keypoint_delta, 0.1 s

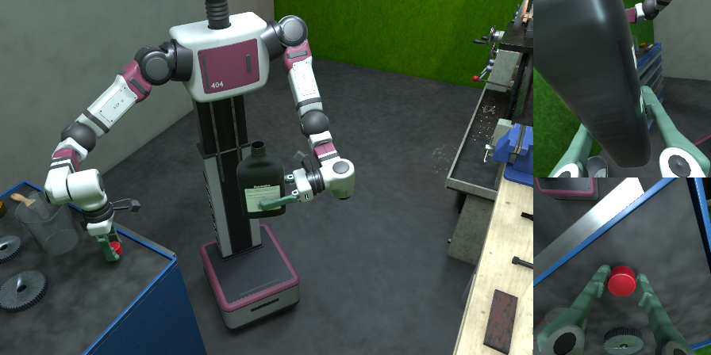R -442 787 675, 0 100 -5, 16 -5 -99, 37. L -44 711 771, -97 17 -14, -14 1 99, 55. Camera 1789, -3 64 77, 100 5 0

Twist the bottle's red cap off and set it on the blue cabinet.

R498519496508498475496503546 L500499500502500491499500509
